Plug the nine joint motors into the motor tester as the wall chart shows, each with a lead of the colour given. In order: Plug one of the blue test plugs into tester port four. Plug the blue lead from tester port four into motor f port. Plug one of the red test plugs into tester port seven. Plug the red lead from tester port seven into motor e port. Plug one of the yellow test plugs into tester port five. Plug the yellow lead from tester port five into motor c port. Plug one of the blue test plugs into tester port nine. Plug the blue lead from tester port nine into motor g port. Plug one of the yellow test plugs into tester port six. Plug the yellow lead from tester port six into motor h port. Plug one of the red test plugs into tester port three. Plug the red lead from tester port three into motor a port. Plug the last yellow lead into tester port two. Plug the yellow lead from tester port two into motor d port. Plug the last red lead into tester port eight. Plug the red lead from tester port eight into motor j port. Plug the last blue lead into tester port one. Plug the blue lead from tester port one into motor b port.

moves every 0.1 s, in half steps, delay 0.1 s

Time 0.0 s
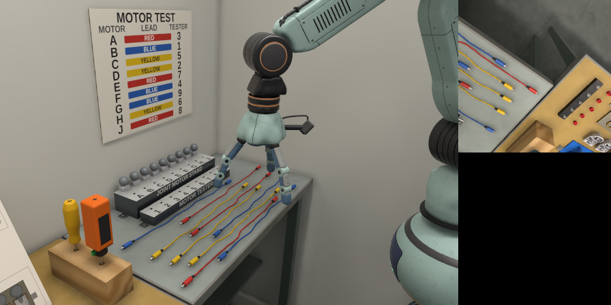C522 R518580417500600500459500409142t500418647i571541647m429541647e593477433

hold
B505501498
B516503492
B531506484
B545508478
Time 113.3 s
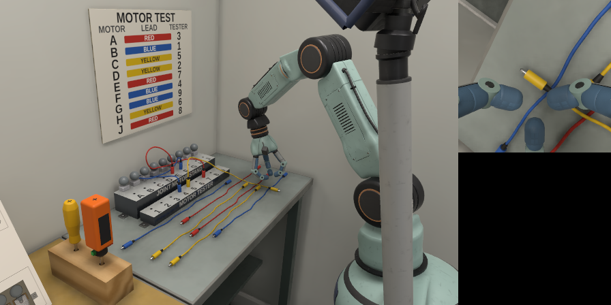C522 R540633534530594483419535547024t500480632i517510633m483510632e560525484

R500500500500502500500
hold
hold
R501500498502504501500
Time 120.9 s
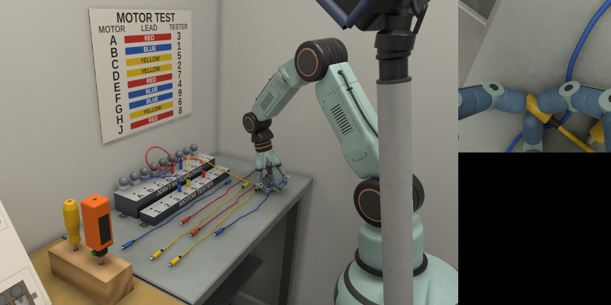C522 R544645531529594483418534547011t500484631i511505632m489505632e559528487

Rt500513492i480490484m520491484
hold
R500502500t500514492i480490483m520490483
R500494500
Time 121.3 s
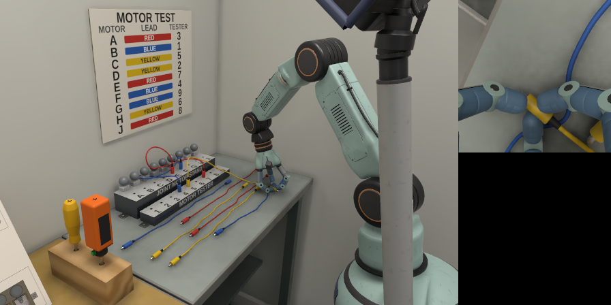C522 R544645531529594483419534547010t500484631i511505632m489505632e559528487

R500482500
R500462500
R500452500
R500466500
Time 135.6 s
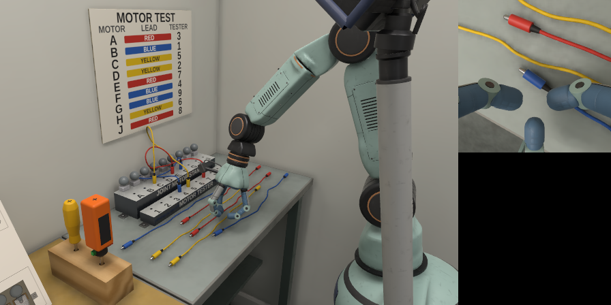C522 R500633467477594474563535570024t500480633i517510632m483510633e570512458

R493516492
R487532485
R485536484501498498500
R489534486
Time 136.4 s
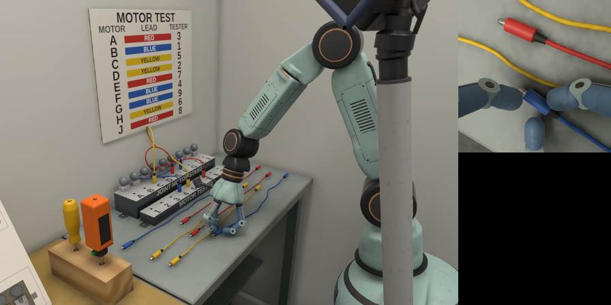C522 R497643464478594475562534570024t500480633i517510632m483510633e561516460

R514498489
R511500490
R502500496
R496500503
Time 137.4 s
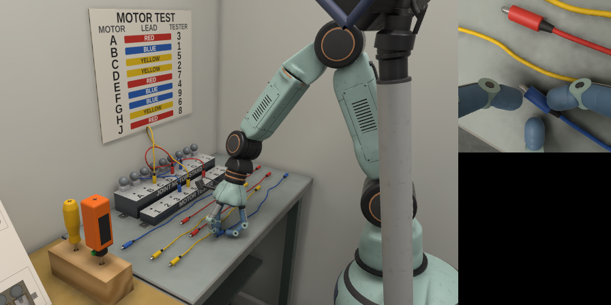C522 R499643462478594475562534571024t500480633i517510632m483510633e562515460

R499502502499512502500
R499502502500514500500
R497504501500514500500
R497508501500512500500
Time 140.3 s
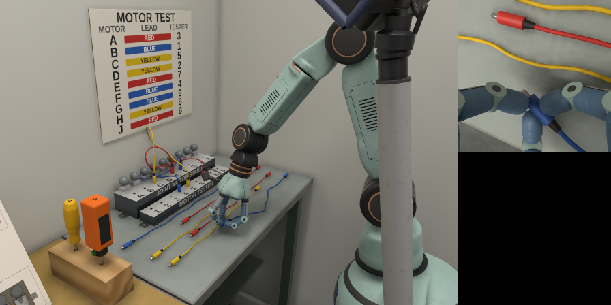C522 R501638466474594477570535562010t500486631i512507631m489504631e568513458

hold
hold
hold
Rt500507506i489493492m514496490
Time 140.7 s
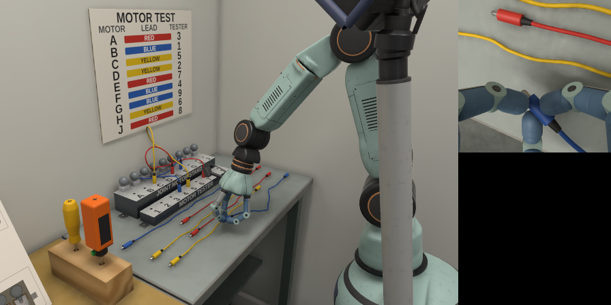C522 R501636466474594477570535562010t500486631i512507631m489504631e570512457

hold
hold
Ri487495491
Rt500506500
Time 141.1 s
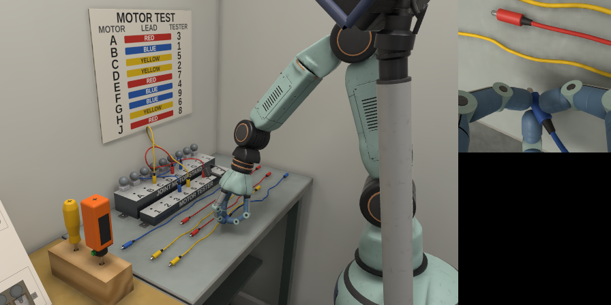C522 R501636466474594477570535562008t500489638i513506632m489504632e570512457

Rt500506501i487496492
hold
hold
hold
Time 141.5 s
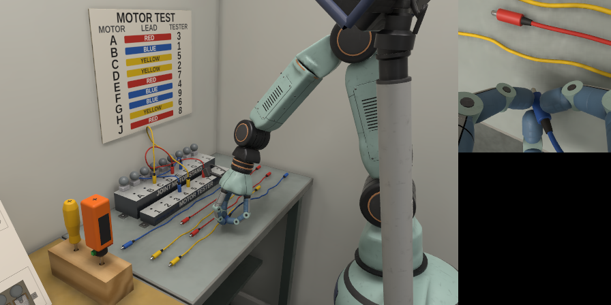C522 R501636466474594477570535562007t500491641i513507632m489504633e570512457

hold
hold
hold
hold
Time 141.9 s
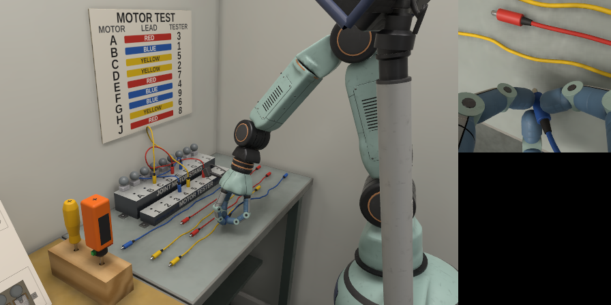C522 R501636466474594477570535562007t500491641i512507632m489503632e570512457

hold
hold
R496490509501500498500
R489480519504500495500
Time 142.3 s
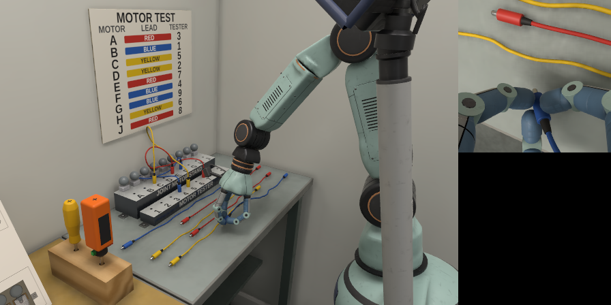C522 R501636467474594477571534562007t500491641i512507632m489503632e570512457

R480466528509500491500
R474456536511498487500
R471452542511498487500
R471454542511498487500
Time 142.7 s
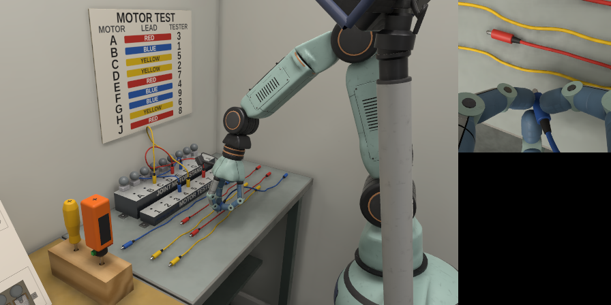C522 R496627475482597484572524565007t500491641i512507632m489503632e570512457

R471454542512498488500
R469452541513498486500
R471452542513498486500
R471454542512498488500
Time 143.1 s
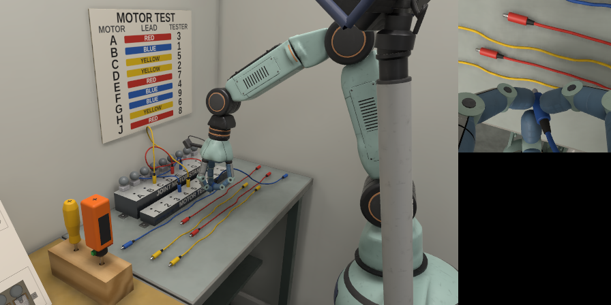C522 R490616484492599493573511568007t500491641i512507632m489503632e566514459

R474460536510498489500
R479466530509498491500
R486478520505500494500
R492486512504500495500
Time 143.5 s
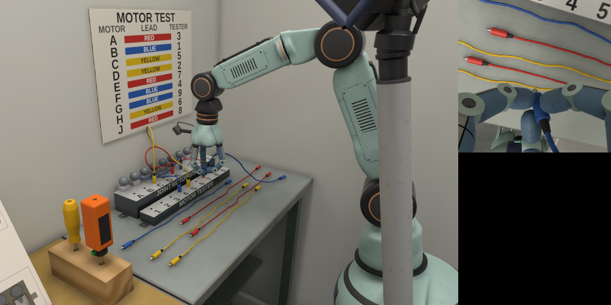C522 R486609490498600499573502569007t500491641i512507632m489503632e562515460

R499492511504496497500
R501496512503492499500
R505500513500490500500
R506500516501490498500
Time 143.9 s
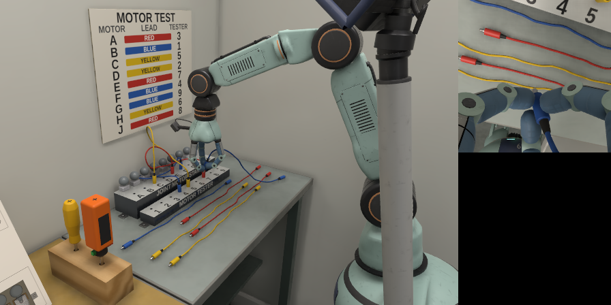C522 R486608493500600501570500571007t500491641i512507632m489503632e561516460

R510498525502482496500
R514496536504474497500
R518496546504468497500
R520496552504464495500
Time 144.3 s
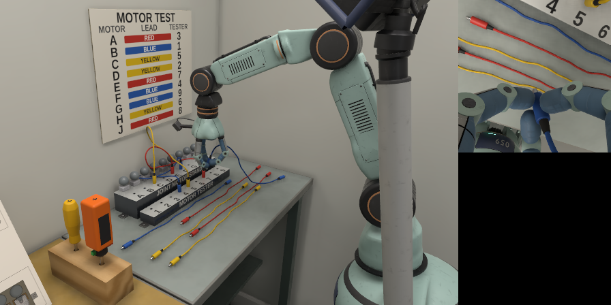C522 R488607500502600502558497582007t500491641i512507632m489503632e561516462

R520496552506464496500
R520496552506464496500
R521496550506464496500
R520496552506464496500
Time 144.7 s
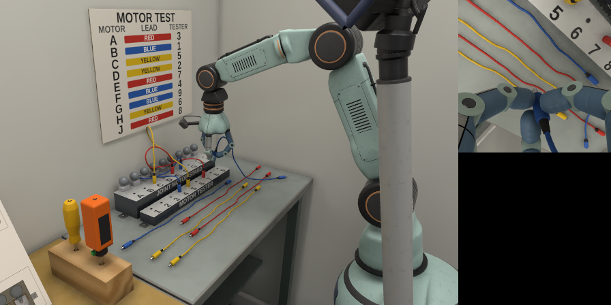C522 R493606512503600507530492595007t500491641i512507632m489503632e561517464

R520496552507464499500
R520496552507464499500
R519496549505466498500
R519496549505466498500
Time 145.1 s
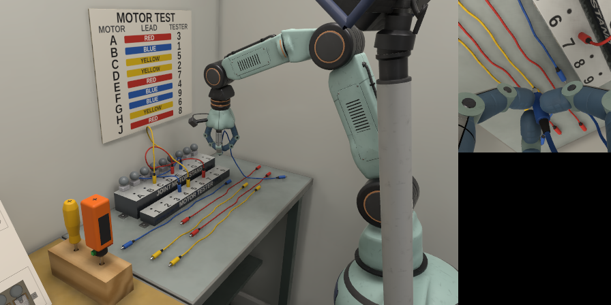C522 R497605524502599512503488599007t500491641i512507632m489503632e562517466

R521496550507464499500
R522494551507464499500
R521494550506464501500
R520496552506464501500
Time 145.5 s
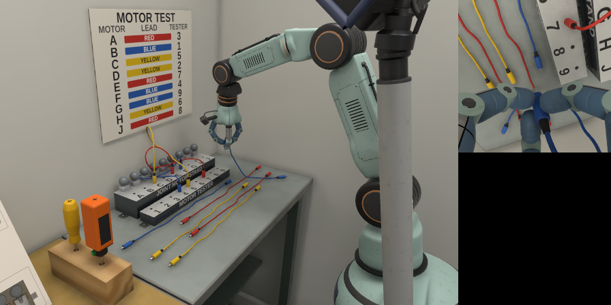C522 R501604534499599516480484597007t500491641i512507632m489503632e563517468

R518498551508464502500
R517500548508464502500
R510506545506464501500
R501512540505464503500
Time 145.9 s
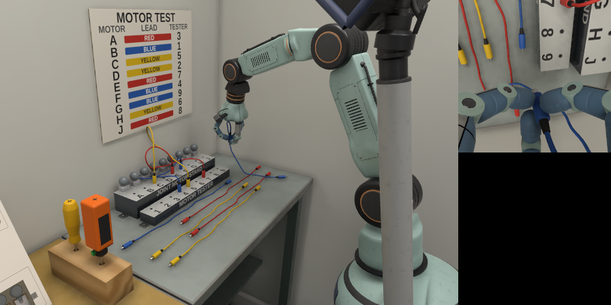C522 R504604544493598519455479587007t500491641i512507632m489503632e565517470

R493520534507464503500
R486526529507464503500
R479532525505464503500
R474538523505464504500
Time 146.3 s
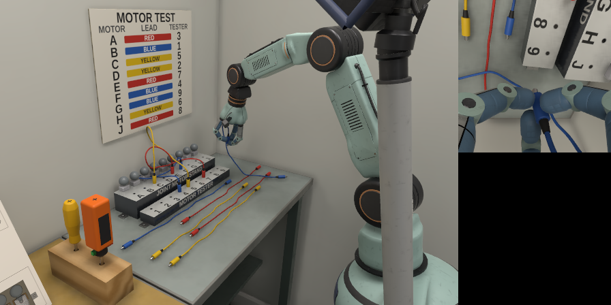C522 R501610552485597520431475568007t500491641i512507632m489503632e562520476

R472542518505468504500
R474544517505472504500
R479546512503480504500
R486548511501490503500
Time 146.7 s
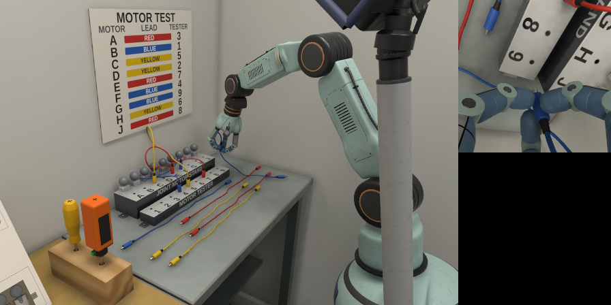C522 R496620556478596519419471551007t500491641i512507632m489503632e558525481

R490544506
R494536504
R496520500
R498506499
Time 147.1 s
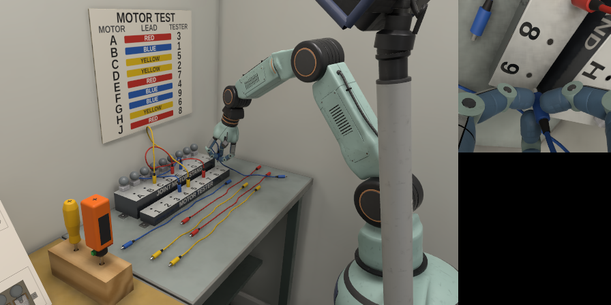C522 R494627557477596518419471550007t500491641i512507632m489503632e556527484

hold
hold
R499514502504500497500
R499526502504500495500
R500526500
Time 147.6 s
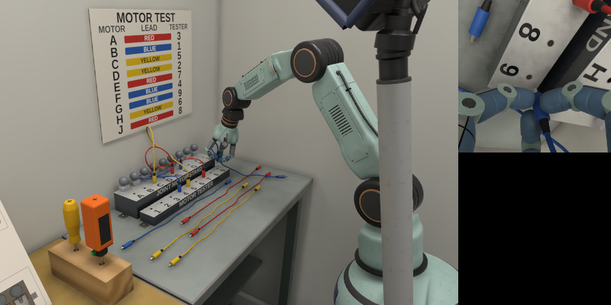C522 R494629557478596520418471550007t500491641i512507632m489503632e555529485

R500518500503500499500
R500510500
hold
hold
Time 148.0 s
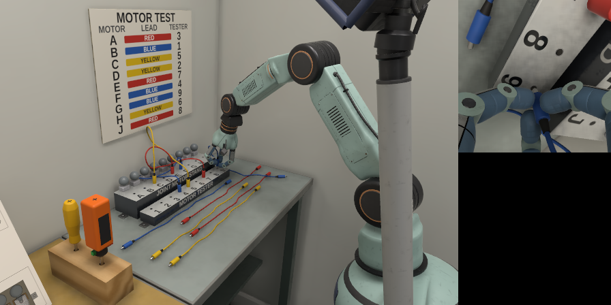C522 R494633557479596521418471549007t500491641i512507632m489503632e554529485

hold
R502502501
hold
R500506500
R500508500
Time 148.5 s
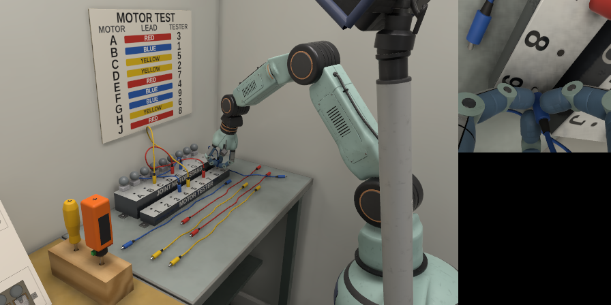C522 R494633557479595521418471549007t500491641i512507632m489503632e554530485

R501508498
R501508498498500499500
R498510499495500493500
R498512499493500488500
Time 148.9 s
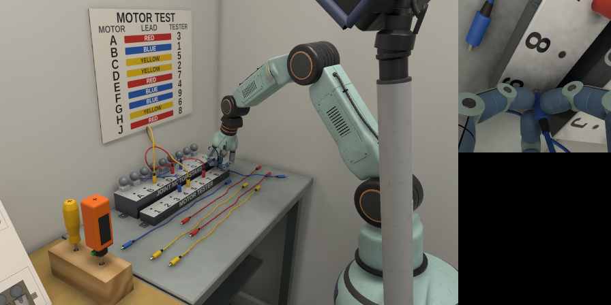C522 R494634557479595521418471549007t500491641i512507632m488503632e554530486

R500514500493500488500
R500516500492500489500
R500514500495500493500
hold
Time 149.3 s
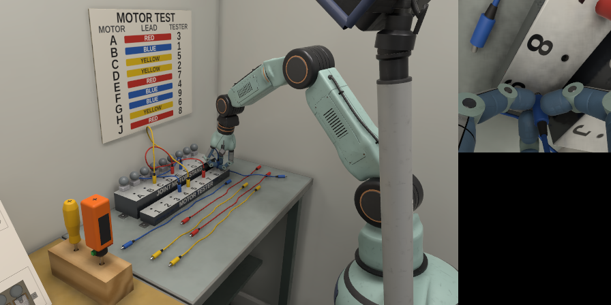C522 R494635557487598516416480551006t500492640i511508631m488500631e551533488

Rm512501493
Rm512502494
Ri489492492m511502494
Ri491494494
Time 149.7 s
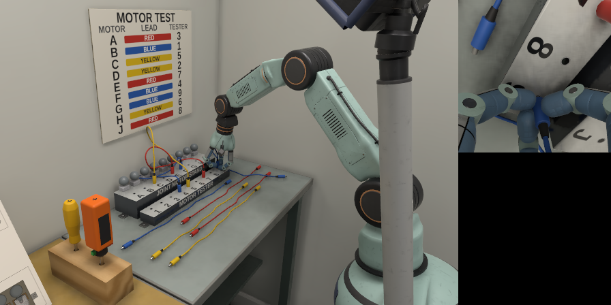C522 R494636557488598515416481551004t500492640i511509631m491499629e551534488

R501506503499500497500t500502499i493495496m508501496
R498502504493500497500t500501500i497498499m503501499
R493496505487498498500t500499500i501500500m499500500
R492492507487498498500t500497500i502502500m497502500
R493492505489500499500t500495499i504503500m496503500
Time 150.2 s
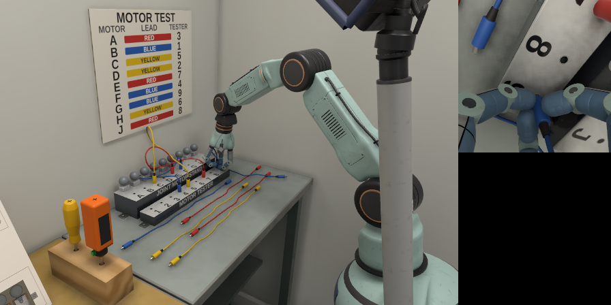C522 R494635557489599511415485551006t500491641i511509632m490499629e550535490

R494494504494500499500t500486496i510505500m491509502
Rt500488493i508503501m491511503
Rt500495493i507503501m497507502
Rt500503496i505502502m503502502
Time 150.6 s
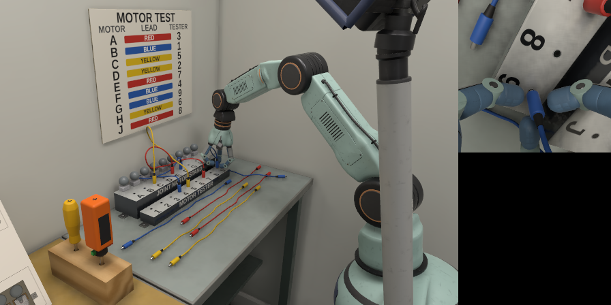C522 R493634558490599506415488551027t500478635i519511631m481508631e549537492

Rt500509498i499499501
R497502501t500506499i497499501m504499500
R496502500t500505500i496499501m505498500
Rt500503500i496499500m505498500
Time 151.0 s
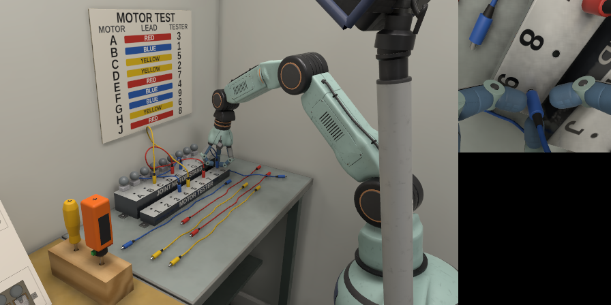C522 R492634558489599506415488551020t500485632i520510632m485509633e549537492

Rt500503500i495499500m504497500
Rt500498500i495499500m504497500
Rt500498500i496498501m500500499
R500506500i496498500m499500499
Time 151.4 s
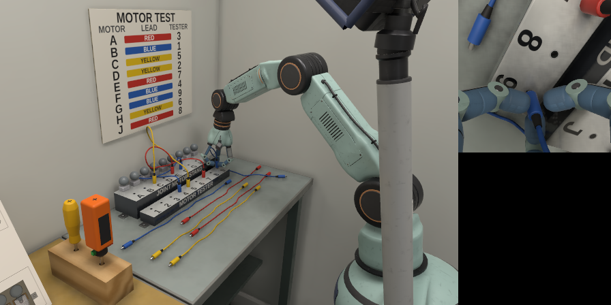C522 R492634558490599506415488551012t500486633i515508632m489507633e549538492

R501508498i495498500
R501510498i495498500
R503510499i499500500
R503510499t500505497i494496495m507496496
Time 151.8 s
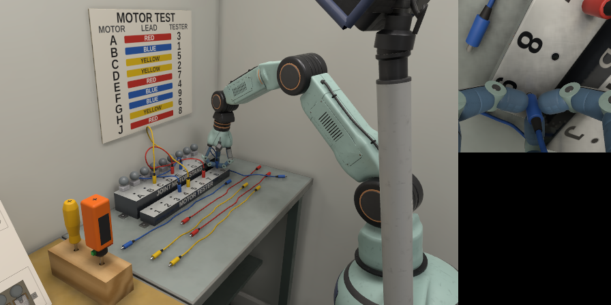C522 R492635558490599506415488552011t500485633i510506633m488507632e549538492

R502510501t500509494i491494491m511494492
R500510500i490494492m511494492
R500510500t500509495i489493492m511493492
R500510500t500511493i487492490m513492490
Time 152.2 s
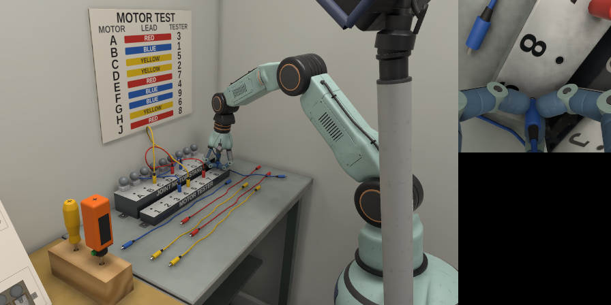C522 R492637557490599506415488552007t500487631i508505631m490506631e549538492

Rt500512492i485491488m515491488
Rt500514491i484490486m517490486
Rt500515490i482489484m519489484
hold
R497512501
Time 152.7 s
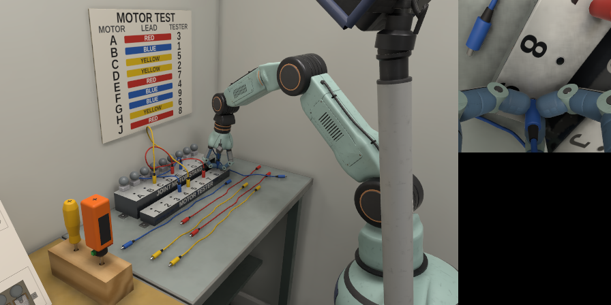C522 R493637557490599506415488552007t500487631i508505631m490506631e549538492

R497516501
R499518502
R499518502
R497518501
hold
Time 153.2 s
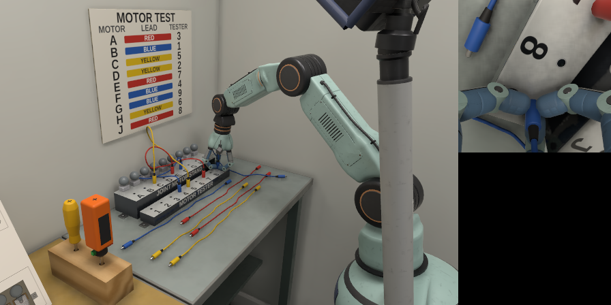C522 R493638557490599506415488552007t500487631i508506631m490506631e549539493

hold
R498506499t500508495i490494493m510494493
R498500499t500499500i499500500m501500500
R500490500t500498500i502501500m498501500
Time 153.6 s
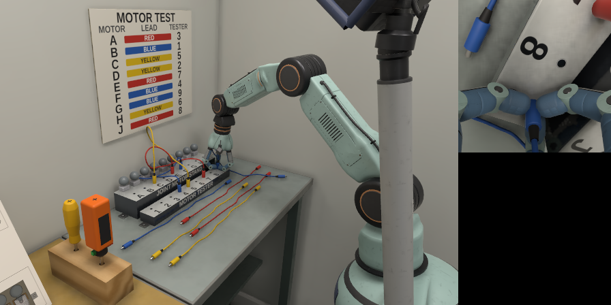C522 R493638557490599506415488552007t500487631i508505631m490506631e548539493

R501478498t500496500i504502500m497502500
R504464497t500494500i507504500m495503500
R510456494499496497500i507504501m494503501
R521446488496488494500t500498501i505502501m496502501
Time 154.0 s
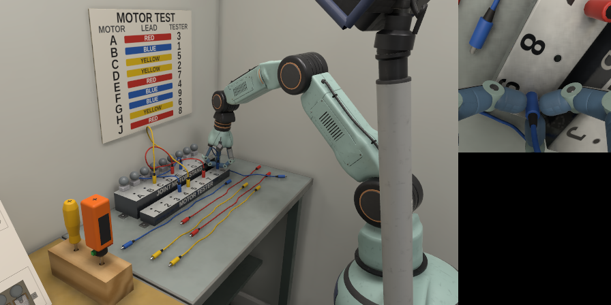C522 R493634557490599506415488552015t500483631i512508631m487508631e550537491

R534440481494482488500m498501501
R556446471493476483500
R576466470492474480500
R589488489492472480500
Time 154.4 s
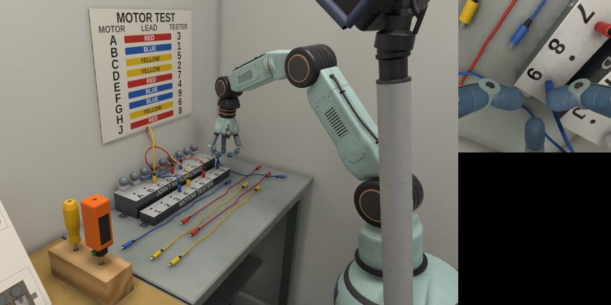C522 R503621552499600501408498538023t500480632i517509632m483510632e555529486

R598502509492472479500
R599508521494472480500
R601510521494472480500
R600512519497472479500
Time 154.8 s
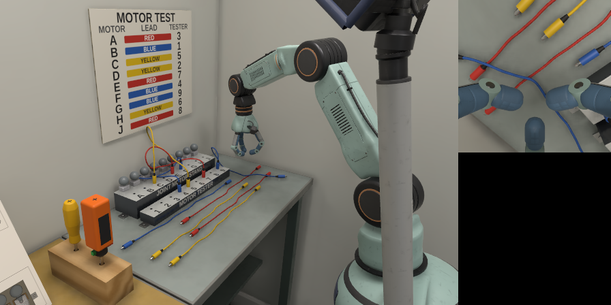C522 R521621553511599498403511520023t500480632i517509632m483510632e559527486

R595516519498472477500
R579534516500474478500
R560554513501476480500
R540552508501480485500
